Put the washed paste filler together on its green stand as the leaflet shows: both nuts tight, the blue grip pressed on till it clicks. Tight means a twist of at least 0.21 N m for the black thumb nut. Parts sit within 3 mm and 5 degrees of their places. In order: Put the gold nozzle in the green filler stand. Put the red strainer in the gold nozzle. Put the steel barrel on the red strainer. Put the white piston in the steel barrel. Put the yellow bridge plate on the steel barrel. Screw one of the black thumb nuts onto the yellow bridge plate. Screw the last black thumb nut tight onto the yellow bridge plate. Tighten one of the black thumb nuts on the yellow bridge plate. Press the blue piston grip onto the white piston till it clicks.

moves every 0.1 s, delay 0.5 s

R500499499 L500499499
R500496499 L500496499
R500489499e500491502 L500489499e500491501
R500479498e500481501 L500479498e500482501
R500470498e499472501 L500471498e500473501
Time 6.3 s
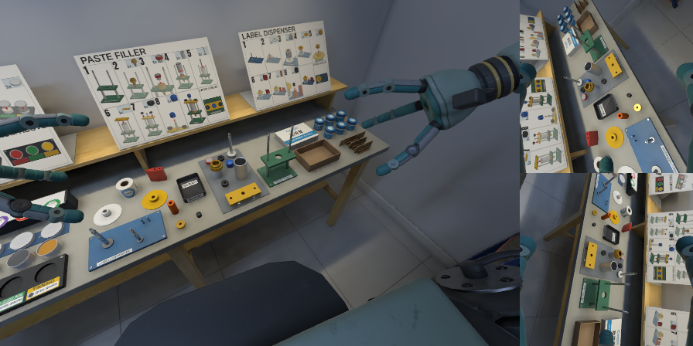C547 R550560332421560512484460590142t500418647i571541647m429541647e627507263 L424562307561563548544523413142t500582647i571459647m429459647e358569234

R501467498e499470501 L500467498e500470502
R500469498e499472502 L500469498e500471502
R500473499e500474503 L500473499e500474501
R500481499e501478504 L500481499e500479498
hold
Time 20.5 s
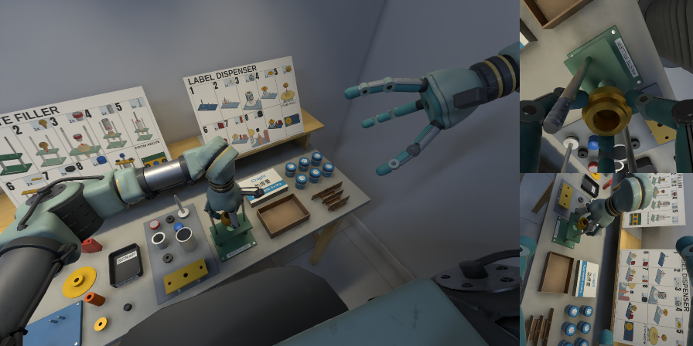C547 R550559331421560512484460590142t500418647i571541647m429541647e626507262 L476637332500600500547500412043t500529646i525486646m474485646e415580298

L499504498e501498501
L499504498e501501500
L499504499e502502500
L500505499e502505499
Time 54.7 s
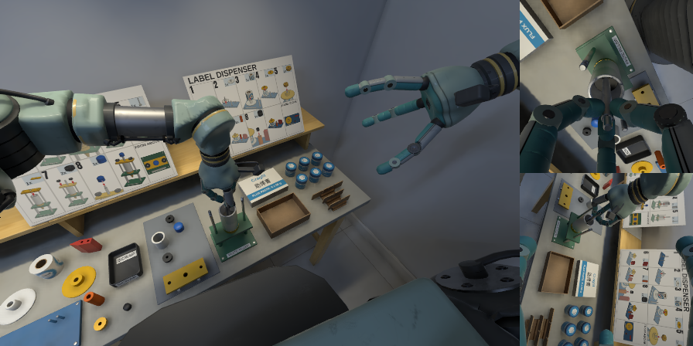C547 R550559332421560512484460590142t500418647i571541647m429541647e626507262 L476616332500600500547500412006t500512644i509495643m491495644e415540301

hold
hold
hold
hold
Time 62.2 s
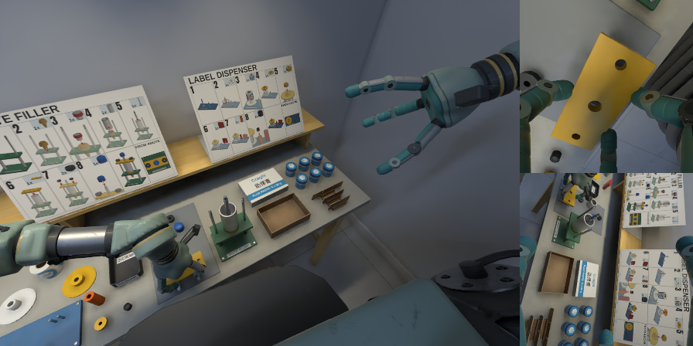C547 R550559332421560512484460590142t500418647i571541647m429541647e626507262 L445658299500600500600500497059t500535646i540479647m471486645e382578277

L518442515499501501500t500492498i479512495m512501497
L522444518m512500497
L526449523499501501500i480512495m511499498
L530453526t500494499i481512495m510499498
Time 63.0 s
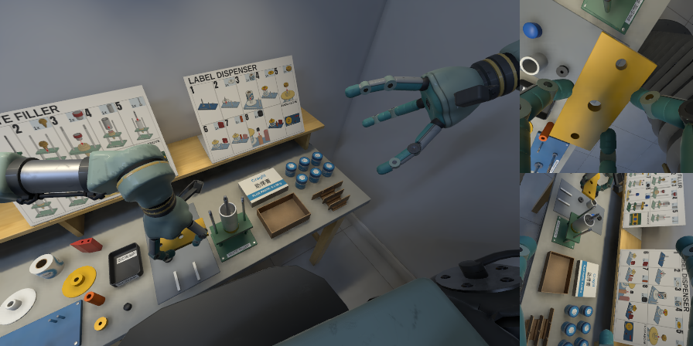C547 R550559332421560512484460590142t500418647i571541647m429541647e626507262 L453619307498600499600502494058t500534645i541480647m472486645e387552286

L534492531
L525502523i485508497m506499499
L514512512i486508497
L505516504i486509497
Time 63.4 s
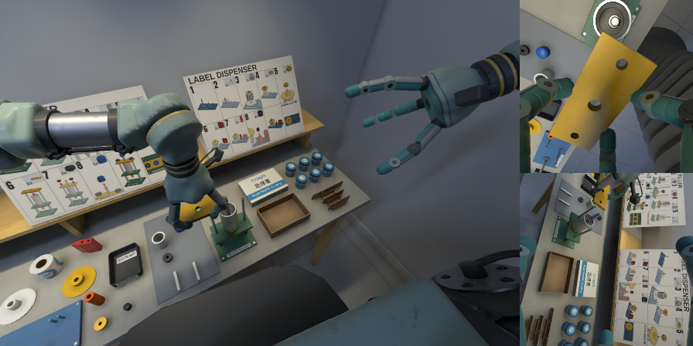C547 R550559332421560512484460590142t500418647i571541647m429541647e626507262 L465606318497600497600503493059t500535646i541480647m472486645e399542294

L500513499m507498498
Lm508498498
hold
Lt500495499i484510496m509499498
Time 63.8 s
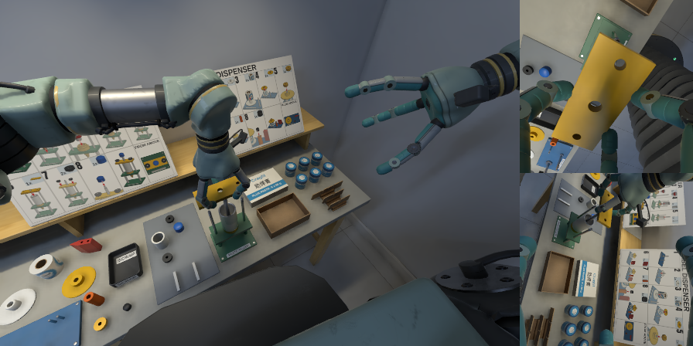C547 R550559331421560512484460590142t500418647i571541647m429541647e625507261 L477604328496600497600504493059t500535645i540478647m470487645e414538300

Li483510496
L500499499m510499498
L500500499500499500500m509499498
L499502498500498500500
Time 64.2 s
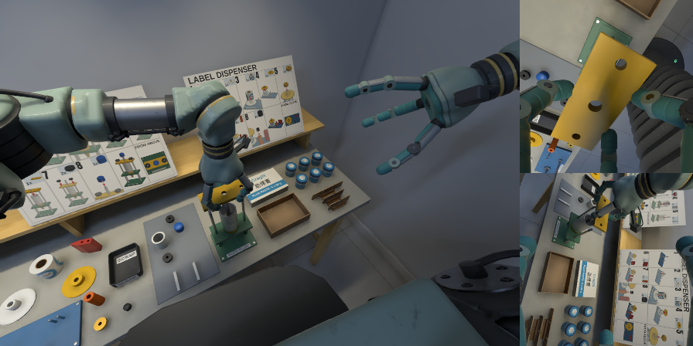C547 R550559331421560512484460590142t500418647i571541647m429541647e626507262 L478608329496600497600504493059t500535645i540479647m471487645e416542301

L499503498
L499505498t500496499i484509497m508498499
L499505499500499500500i485509497
L500505498
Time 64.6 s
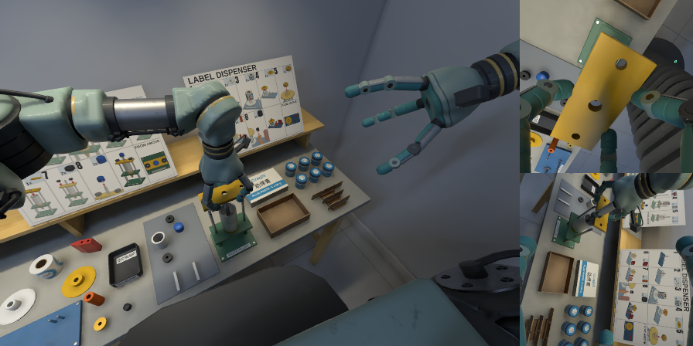C547 R550559332421560512484460590142t500418647i571541647m429541647e626507262 L478608329496600497600504493059t500535646i540480647m471487645e416542301

L500505498
L500505498i485509497m507498499
L499505498e500510501
L499505498t500497500i486509497m507497499e500510501
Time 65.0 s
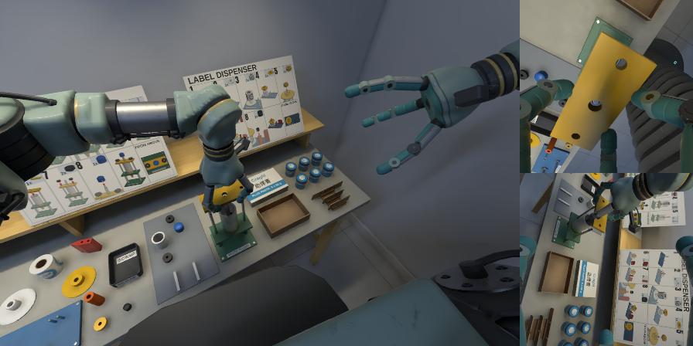C547 R550559332421560512484460590142t500418647i571541647m429541647e626507262 L478610329496600497600504494059t500535646i540479647m471486645e416543301

L499505498e501507501
L499505499
L499505499t500498499i487508497m505497499
L500505499i486504497m502499499
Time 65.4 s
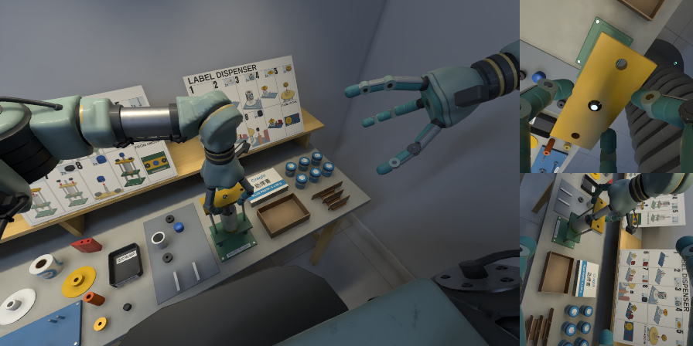C547 R550559332421560512484460590142t500418647i571541647m429541647e626507262 L478613329496600497600504495059t500535646i541480647m471486646e416544302

L500505498t500499499i487504498
L499505498i486505498
L499506498t500495499i484509497m509500498
L499506499t500492498i481512495m513502497
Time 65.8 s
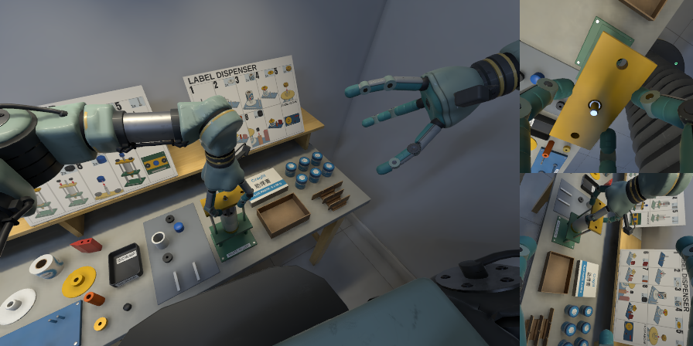C547 R550559332421560512484460590142t500418647i571541647m429541647e626507262 L478615329496600497600504495059t500535646i541480647m471486646e416547302

L499505499t500491498i480513495m514502496
L500505499t500493498m512501497
L500505498t500495499i482511496m509498498
L500505498t500497500i485509497m506496500
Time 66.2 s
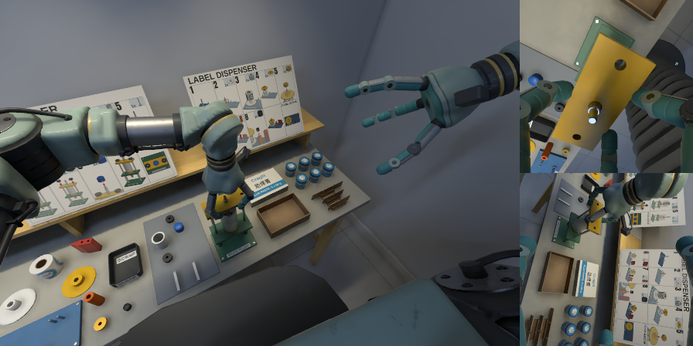C547 R550559331421560512484460590142t500418647i571541647m429541647e626507262 L478617329496600497600504495060t500536646i539478647m469487645e416548302

L499505498t500499500i487508497m504495500
L499505499t500499500i488508498m503495500
L499505499t500500499i490507498m503494500
L499505499t500501500m502494500
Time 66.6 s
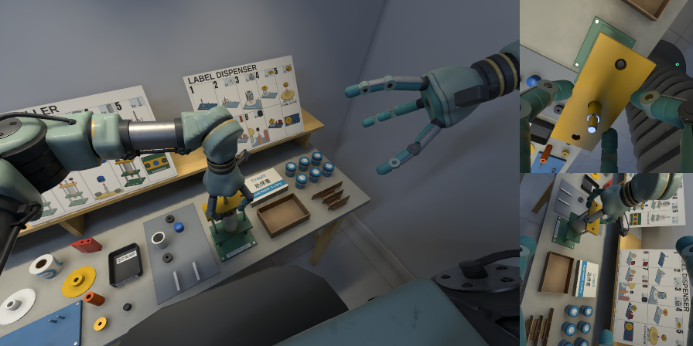C547 R550559331421560512484460590142t500418647i571541647m429541647e626507262 L478620329496600497600504495057t500534645i540479647m472488645e416550302

L499505498i490507498
L500505498t500497499i486509497m506497499
L500505498t500492498i481511495m512501497
L500505499t500490497i476510494m513505496
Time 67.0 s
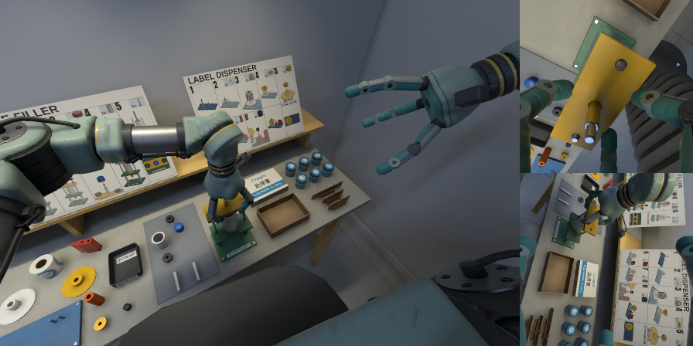C547 R550559332421560512484460590142t500418647i571541647m429541647e626507262 L478622329496600497600504495059t500535646i540479647m471487645e416552302

hold
L499498498t500493498i479510495m510503497
Lt500495499i481511496m508498499
Li482512496
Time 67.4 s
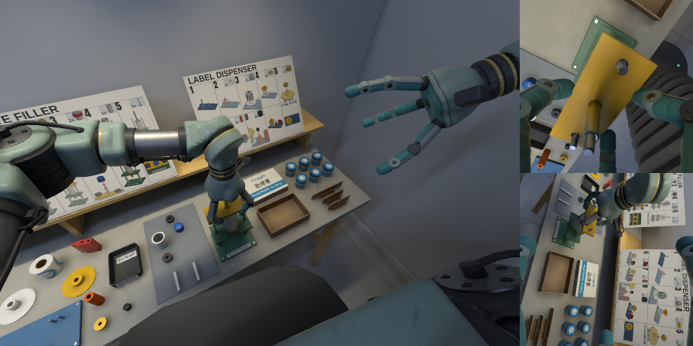C547 R550559332421560512484460590142t500418647i571541647m429541647e626507262 L478625329496600497600504495060t500536646i541480647m470485645e416553302

Lm508497499
Li482513496m509497498
hold
L500499499t500495499i485511496m508498498
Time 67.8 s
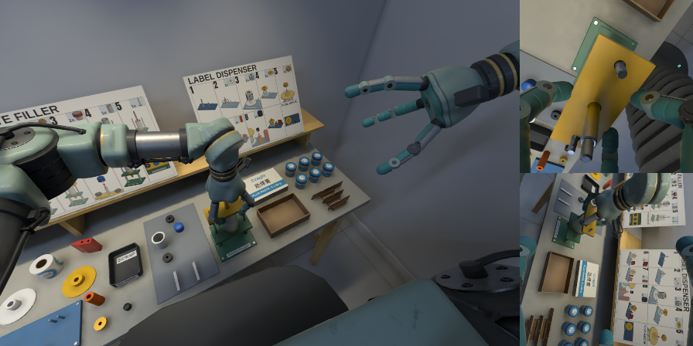C547 R550559332421560512484460590142t500418647i571541647m429541647e626507262 L478625329496600497600504495057t500534645i539478647m472489645e416554303

Lt500498500i493504499m503499500
Lt500501500i500499500m499500500
L499499499t500502500i501499500m498499500
Lt500503500i502499500m497498500
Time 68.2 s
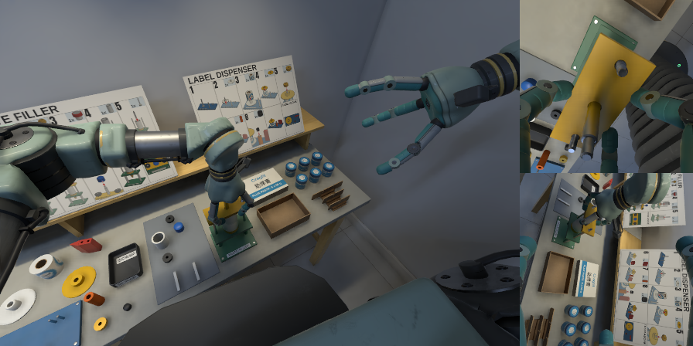C547 R550559331421560512484460590142t500418647i571541647m429541647e626507262 L478625329496600497600504495057t500534645i540479647m472488645e416554302

Lt500504500i503498500m496497500
Lt500511501i506496500m488490501
Lt500511501i504497500m489490501
Lt500507501i500499500m492492501
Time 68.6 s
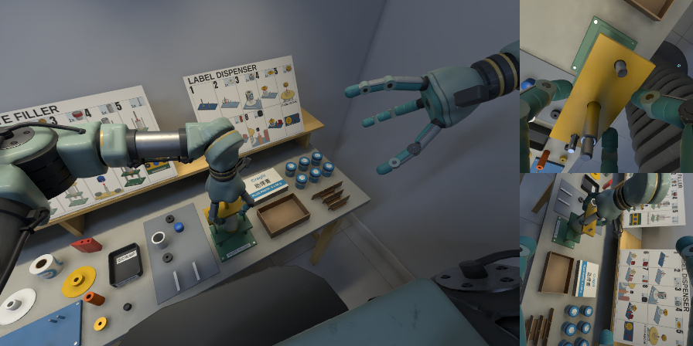C547 R550559332421560512484460590142t500418647i571541647m429541647e626507262 L478625329496600497600504495059t500535646i541478647m471489645e416554303

Li497501499
L500498498i495502499m499498500
L499489498502501500500i496502500
L498477497504503500500t500497500i498501500m503501500
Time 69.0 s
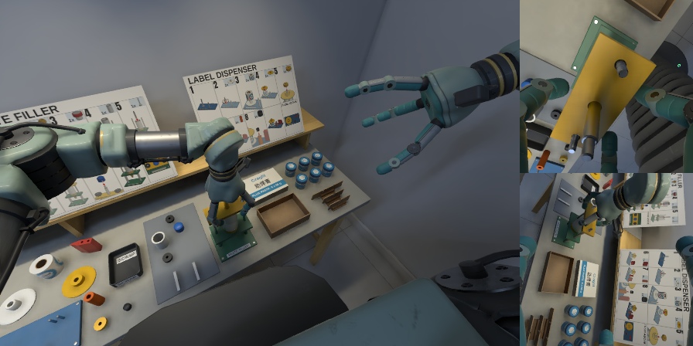C547 R550559332421560512484460590142t500418647i571541647m429541647e626507262 L478625329496600497600504495073t500543646i545475647m464483646e416554302

L493468493508505499500t500489500i492504500m510505500
L487467486511508499500t500488500i489506500m511506500
L477478478514510500500t500488500m510506500
L467492471516511500500t500495500i490506500m509505500
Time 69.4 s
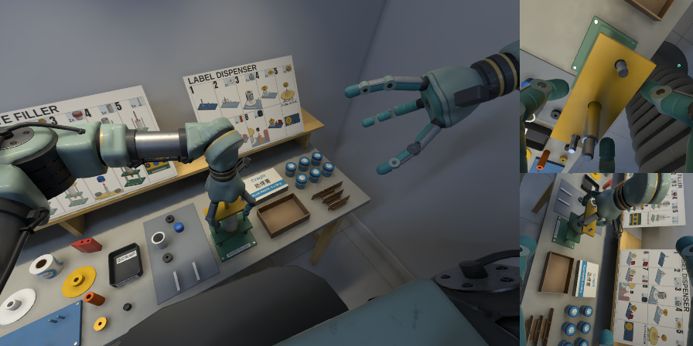C547 R550559332421560512484460590142t500418647i571541647m429541647e626507262 L478625329496600497600504495079t500547647i543476646m459477646e416554302

L459509468516512501500t500495500i496502500m504502500
L455521469516513501500t500496500i496502500m504502500
L454530473514514502500t500499500i499500500m501500500
L454535477511514503500t500494498i492505498m508504498
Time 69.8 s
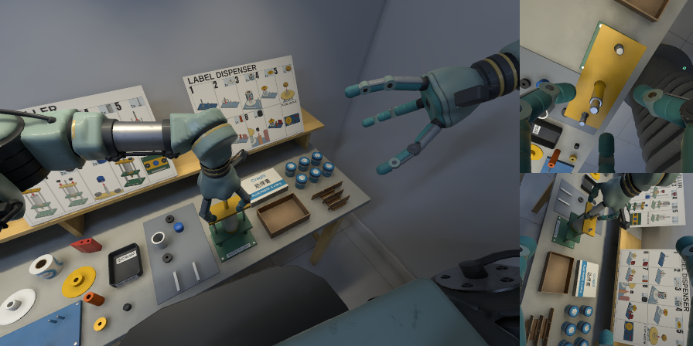C547 R550559331421560512484460590142t500418647i571541647m429541647e626507261 L475616327497600507599504489060t500537647i535480647m467481646e412547300

L454538483506514504500t500499500i499501500m501500500
L455540487500514504500t500492498i492505498m508505498
L455541493494514504500t500501501i501500501m498499501
L456543497489514504500
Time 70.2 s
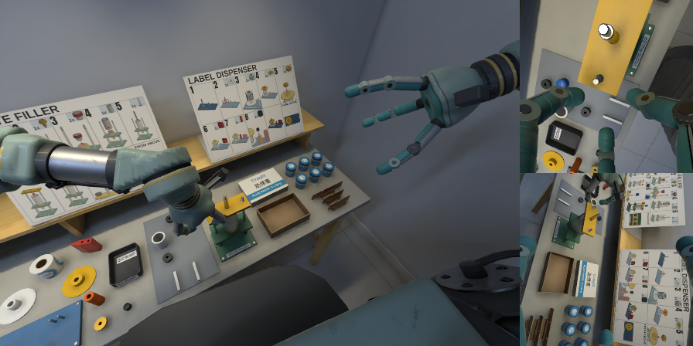C547 R550559332421560512484460590142t500418647i571541647m429541647e626507262 L461619318498596527597508475047t500531647i528484646m474485646e397546293

L458543502486514503500
L461543505484514503500
L466540508484512502500
L472538509485511501500
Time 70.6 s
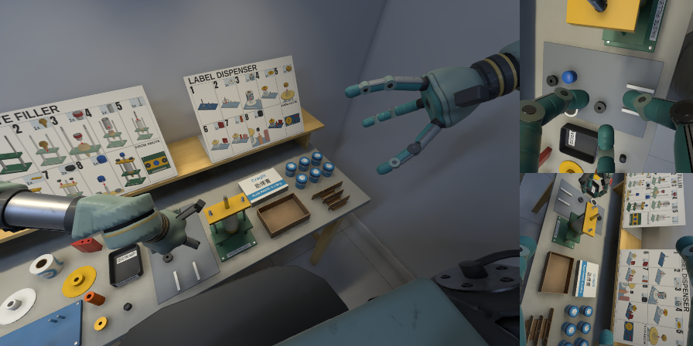C547 R550559332421560512484460590142t500418647i571541647m429541647e626507262 L446632313500594533591514460036t500526646i523487645m479487645e383552282

L481532507488509501500m499500500
L488526505490507500500
L494516502494505500500
hold
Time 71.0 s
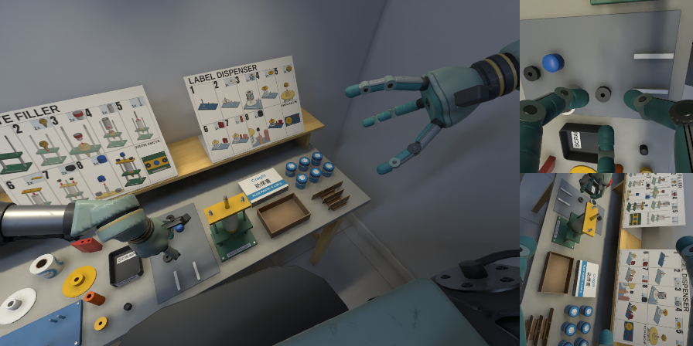C547 R550559332421560512484460590142t500418647i571541647m429541647e626507262 L432648313500599516582509443041t500529647i525486647m476486646e376557275

hold
hold
L499507499
L499516499
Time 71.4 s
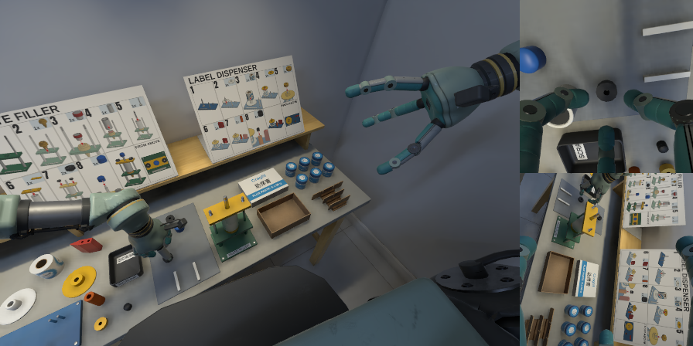C547 R550559332421560512484460590142t500418647i571541647m429541647e626507262 L425659315500600501575501434041t500529647i525486647m475486646e379561277

L499523498
L499524498t500496500i496502500m503502500
L499520498t500497499i496502499m503502499
L499515499t500493498i491505497m509505497
L500508499t500499500i498501500m501500500
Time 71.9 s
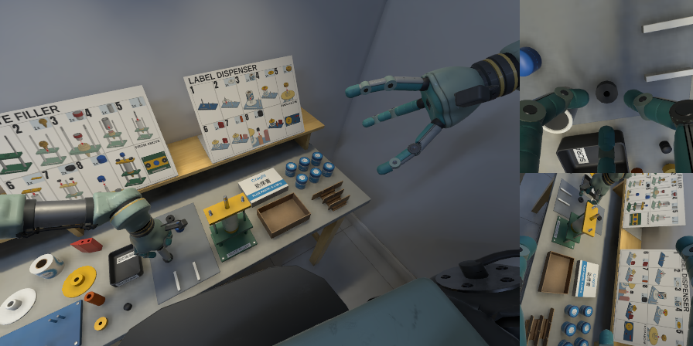C547 R550559332421560512484460590142t500418647i571541647m429541647e626507262 L425661316500600500574500433042t500529647i525486647m475486646e380563278

L500503499t500495499i494503498m506503498
Lt500491497i490505496m510506496
Lt500488495i486508493m514508493
Lt500489496
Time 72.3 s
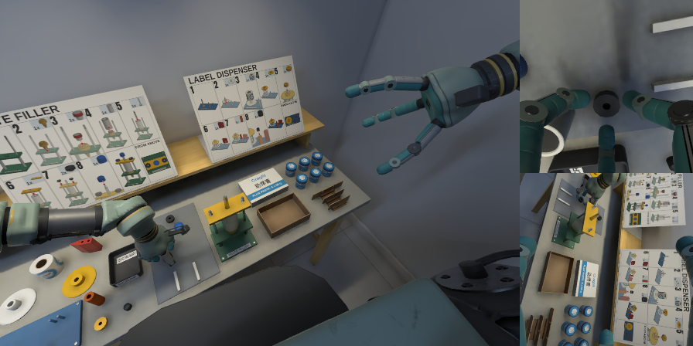C547 R550559332421560512484460590142t500418647i571541647m429541647e626507262 L425669315500600500574500433037t500526647i523487646m477487646e381568279

L499498498t500489496
L499495498
L499490499m512508495
L500484499
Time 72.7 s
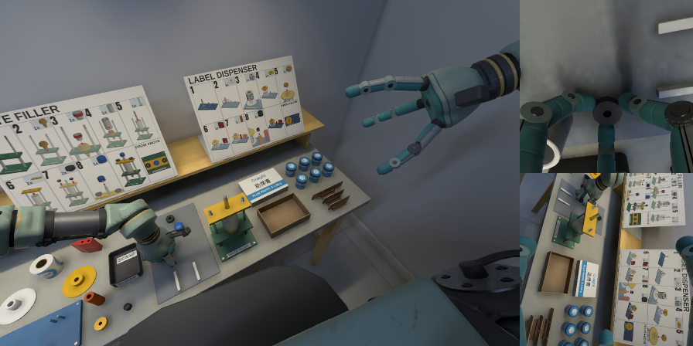C547 R550559332421560512484460590142t500418647i571541647m429541647e626507262 L425671316500600500574500433027t500522646i518490645m481489645e382570279

L500481499t500493497i493504497m507506497
L500485499
Lm508506496
L499496499
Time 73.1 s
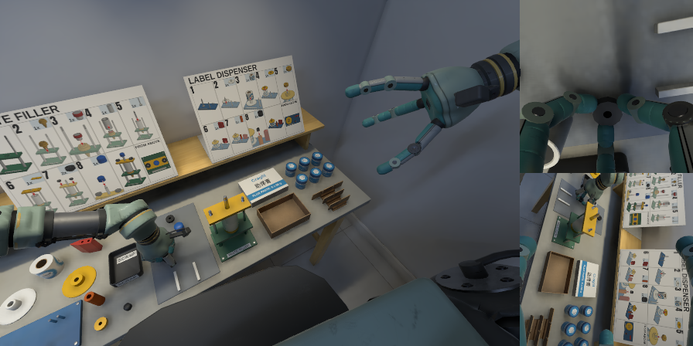C547 R550559332421560512484460590142t500418647i571541647m429541647e626507262 L425671315500600500574500433025t500521646i517491644m482489644e381570279

hold
hold
L505487500500497500500
L511473501500493500500
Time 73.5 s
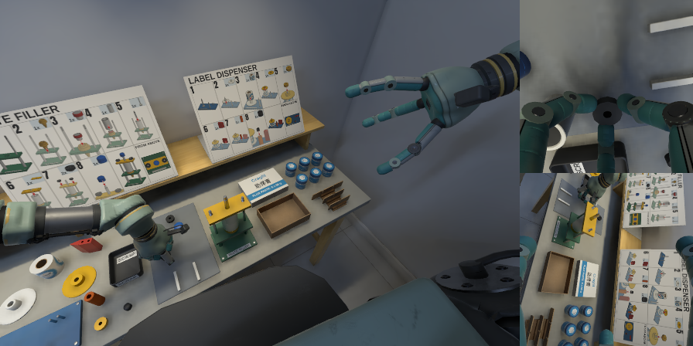C547 R550559332421560512484460590142t500418647i571541647m429541647e626507262 L425666315500600500574500433025t500521646i517490645m482489645e380566278

L519457504500487500500
L524448505500483500500
L529442506500479500500
L531440507500478500500
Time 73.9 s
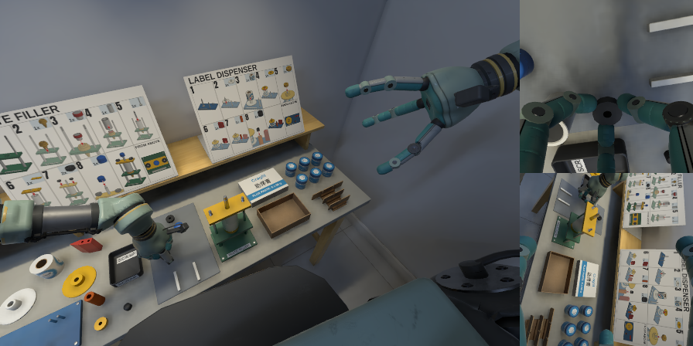C547 R550559332421560512484460590142t500418647i571541647m429541647e626507262 L425665315500600500574500433025t500521646i517490645m482489645e380566278

L533441507500477500500
L535442508500477500500
L538443509500477500500
L540445510499477500500
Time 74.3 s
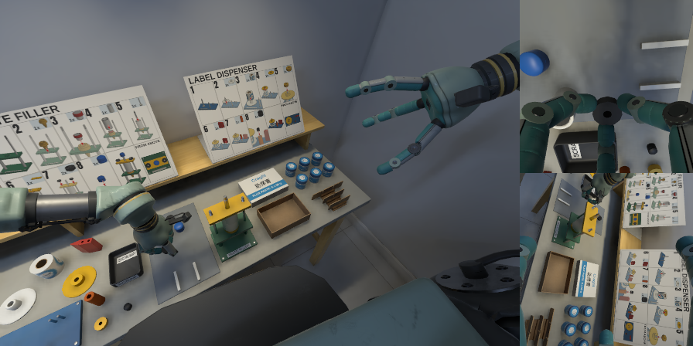C547 R550559332421560512484460590142t500418647i571541647m429541647e626507262 L430653317500600500582500443025t500521646i517490645m482489645e381559280

L544449511499478500500
L546455512500479500500
L543469511500484500500
L535484510
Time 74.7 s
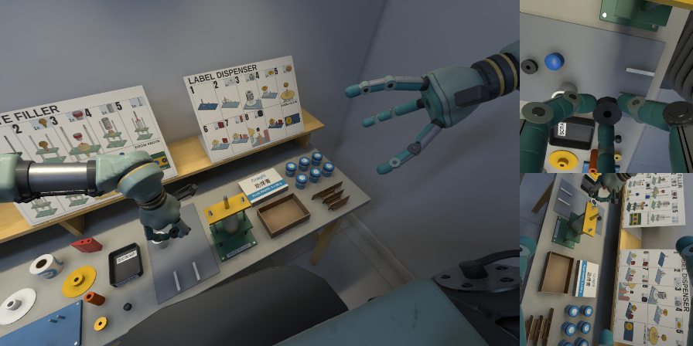C547 R550559332421560512484460590142t500418647i571541647m429541647e626507262 L441633320500600501594500467025t500521646i517490645m482489645e386549284

L522502505500496500500
L510513502
L502514499
Li493503498m508507496
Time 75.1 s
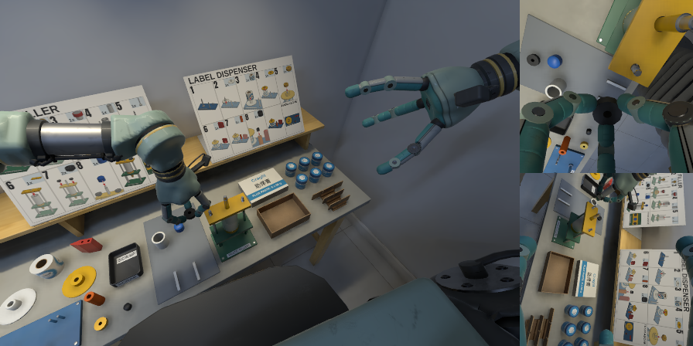C547 R550559332421560512484460590142t500418647i571541647m429541647e626507262 L456616324500600500600500493025t500521646i517490645m482489645e396539291

hold
hold
Li492504496
L499500499
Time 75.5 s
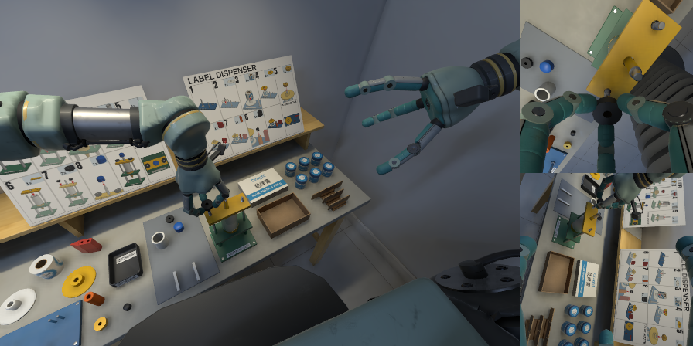C547 R550559332421560512484460590142t500418647i571541647m429541647e625507262 L466614327499600500600501502025t500521646i517490645m482489645e404539296

L499501499i492505496m510507495
L498503498500500499500t500492497
L499504498
L499504498i492505496m511507494
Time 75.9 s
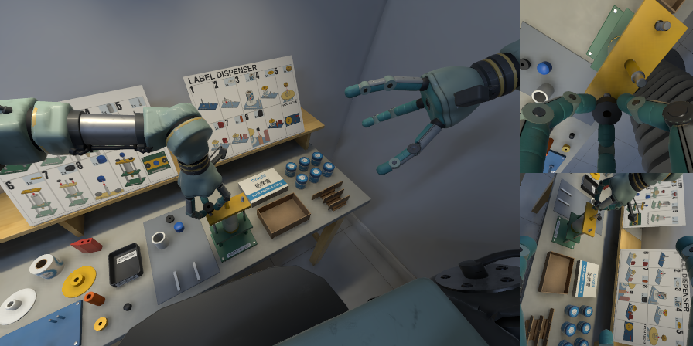C547 R550559332421560512484460590142t500418647i571541647m429541647e626507262 L466616327499600500600501502025t500521646i517490645m482490645e405540296

L499505498t500491496i491506496
L500505498
L500505498t500490496
L500505499i490505495m511507494
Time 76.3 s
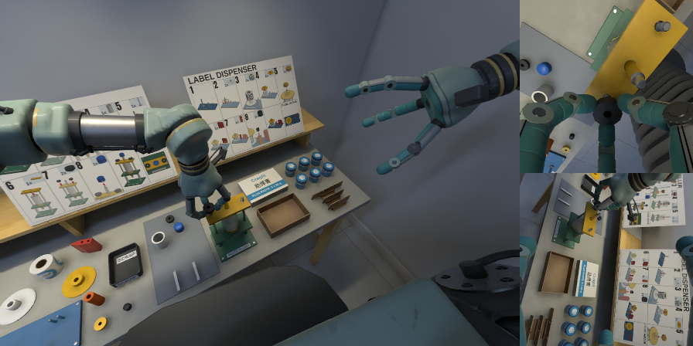C547 R550559332421560512484460590142t500418647i571541647m429541647e626507262 L466617327500600500600500502025t500521646i517490645m482490645e404541296

L499505499
L499505499i489506495m512508494
Lt500490496m512509494
Li489507494m513509493
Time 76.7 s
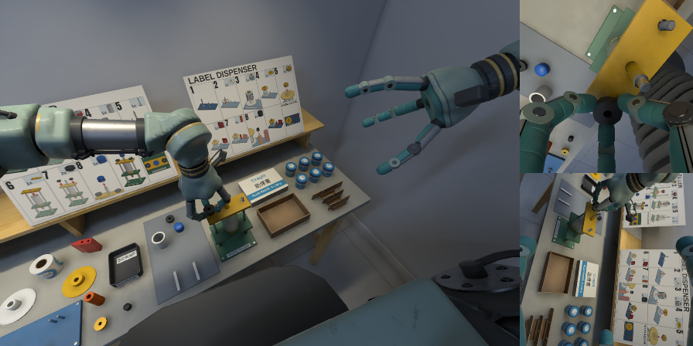C547 R550559332421560512484460590142t500418647i571541647m429541647e626507262 L466619327500600500600500502025t500521646i517491645m482490645e404542296

hold
hold
L500501499500490500500i489506495m512509494
L500501498500485500500
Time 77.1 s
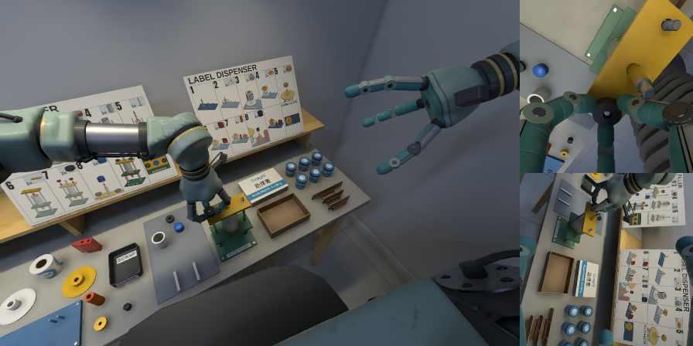C547 R550559332421560512484460590142t500418647i571541647m429541647e626507262 L466621327500600500600500502025t500521646i517490645m482489645e404544297

L500500498501504500500t500491496i490505496m510509495
L500500498501533500500
L500500499500556500500
L500500498500565500500
L499500498500567500500t500492497i492508496m512506495e505491501
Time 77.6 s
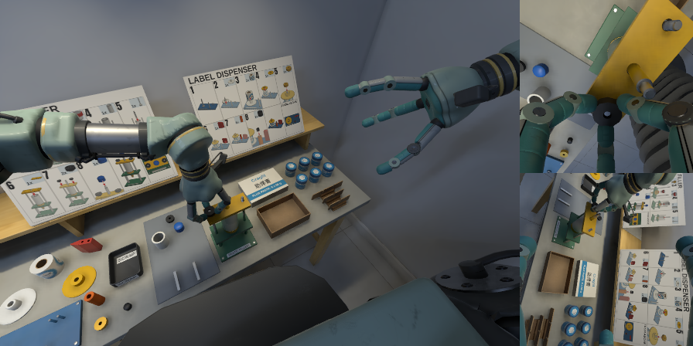C547 R550559332421560512484460590142t500418647i571541647m429541647e626507262 L466621327500600500600500504024t500521646i517491645m482489645e404544297

L499500498500567500500i494508496m513505495
L499500498500564500500
L499500498500556500500t500494497i495506497m510503496
L499500499500531500500t500498499i498502499m503502499
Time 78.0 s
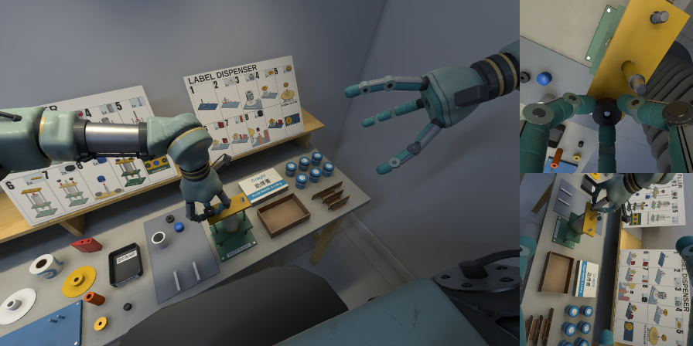C547 R550559332421560512484460590142t500418647i571541647m429541647e626507262 L466621327500600501598500480025t500520645i516489645m481491645e405542297

L499500499500503500500t500501500i500499500m499500500
L499500499500472500500
L499500498500450500500m499500500
L499500498500438500500
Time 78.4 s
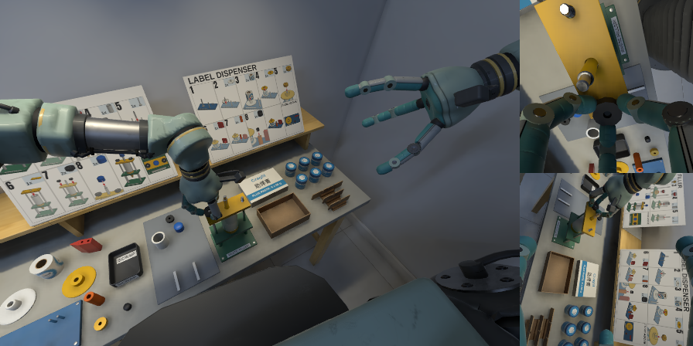C547 R550559332421560512484460590142t500418647i571541647m429541647e626507262 L466620327500600500556500417025t500521646i516490645m481491645e406538297

L499499498500434500500
L500499498500433500500t500499500i499500500e497516501
L500499499500434500500i501501500m500499500
L499499498500444500500t500496498i496504498m506502498
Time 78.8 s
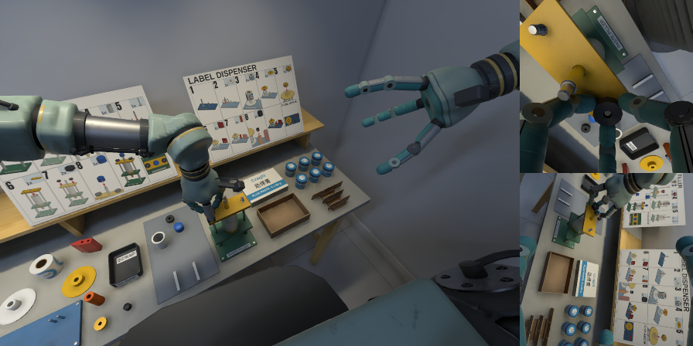C547 R550559332421560512484460590142t500418647i571541647m429541647e626507262 L466621327500600500542500409028t500523646i517489645m480490645e406538297

L499499499500461500500t500492497i490507496m511505496
L499499498501497500500t500491496i488507494m512506495
L500499498501532500500m511507495
L500498498501556500500
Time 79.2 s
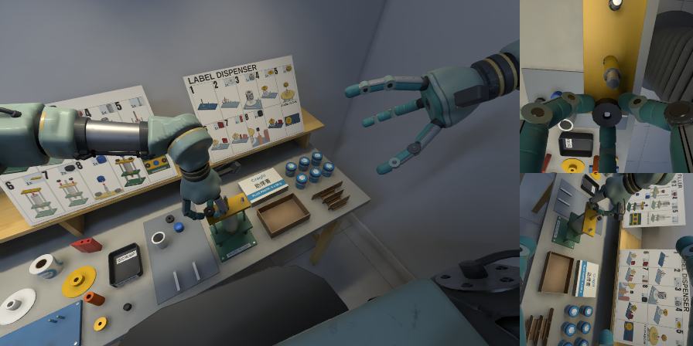C547 R550559332421560512484460590142t500418647i571541647m429541647e626507262 L466621327500600500593500462028t500522646i517488645m479490645e405541297

L500498499500565500500t500492497i489505495
L499498499500567500500
L499498499500567500500i489506495
L499498498500564500500
